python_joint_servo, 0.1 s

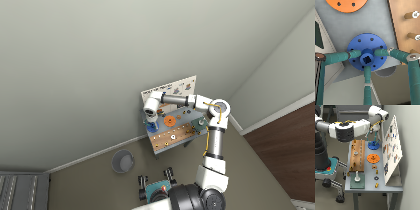R joints -64 147 72 98 -78 79 102, 543 -67 837, 0 0 -100, -75 66 0, 33, tips 0 -22 199, 20 12 199, -20 12 199. Torso joints 218. Base. Camera 196 -22 1724, 50 -12 -86, -24 -97 0
arm.servo_j([-1.115, 2.560, 1.253, 1.706, -1.362, 1.383, 1.785])
arm.gripper.move(0.033)
arm.move_thumb(0.000, -0.022, 0.199)
arm.move_index(0.020, 0.012, 0.199)
arm.move_middle(-0.020, 0.012, 0.199)
torso.move(0.218)
base.move(0.000, 0.000, 0.000)

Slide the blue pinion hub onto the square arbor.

arm.gripper.move(0.027)
arm.move_thumb(0.000, -0.018, 0.199)
arm.move_index(0.017, 0.010, 0.199)
arm.move_middle(-0.017, 0.010, 0.199)
